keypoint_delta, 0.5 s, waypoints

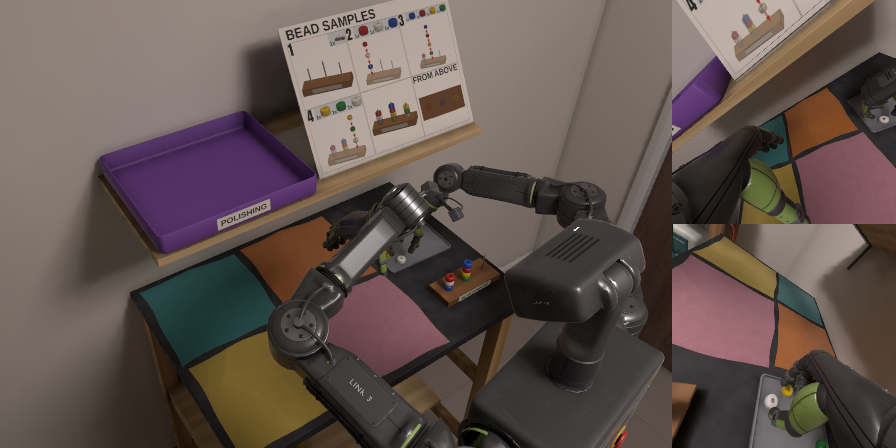R 182 1073 1163, 0 100 0, -98 0 -22, 20, tips 15 22 125, 15 71 126, 6 43 73, -10 40 66, -22 39 59. L 67 885 942, 0 100 0, 71 0 -70, 96, tips 15 12 123, 21 -106 124, 4 -106 125, -13 -107 122, -28 -104 102. Base. Camera 1119, 1 65 76, 100 -2 0

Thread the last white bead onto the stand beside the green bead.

R502523500496501500504501502t500500500i500499500m500500500r500500500l500500500
